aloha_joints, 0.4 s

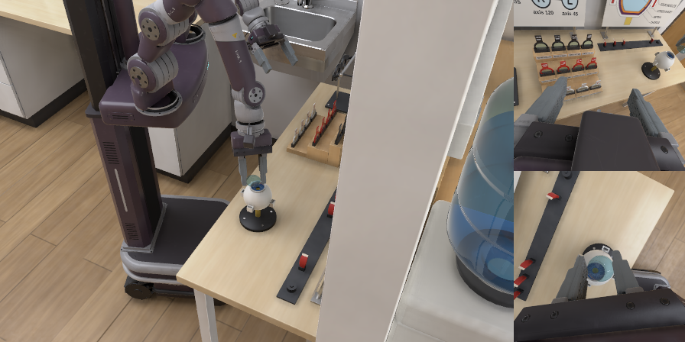R joints 26 22 7 130 -65 17 -69, 345 -391 175, 8 -33 -94, -96 -26 1, 38. L joints 3 -3 40 131 -60 -51 19, 382 52 243, 53 -65 -54, -73 -68 11, 94. Torso joints 696. Base. Camera 455 -1317 1062, -8 73 -68, 99 10 -1
[0.046, -0.051, 0.706, 2.289, -1.055, -0.894, 0.330, 1.00, 0.447, 0.392, 0.128, 2.266, -1.129, 0.299, -1.206, 0.41, 0.696, 0.000, 0.000, 0.000]

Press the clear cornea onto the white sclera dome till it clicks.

[0.048, -0.051, 0.706, 2.289, -1.057, -0.895, 0.330, 1.00, 0.397, 0.399, 0.168, 2.247, -1.179, 0.275, -1.158, 0.30, 0.696, 0.000, 0.000, 0.000]
